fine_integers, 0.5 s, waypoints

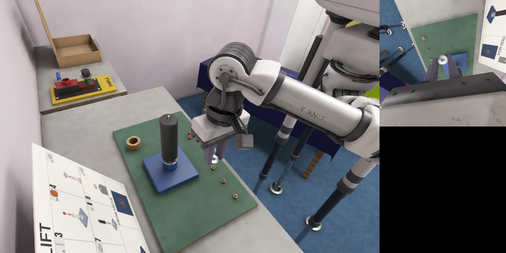R 692 -39 220, 1 -1 -100, 100 -5 1, 23. Base. Camera 939 193 606, -44 -60 -67, -83 56 4
69223,-3873,21976,22710,21518,-54,2315,0,0,0

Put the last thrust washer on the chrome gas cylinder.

71293,-14278,27435,23855,20337,-105,0,-44,24,1
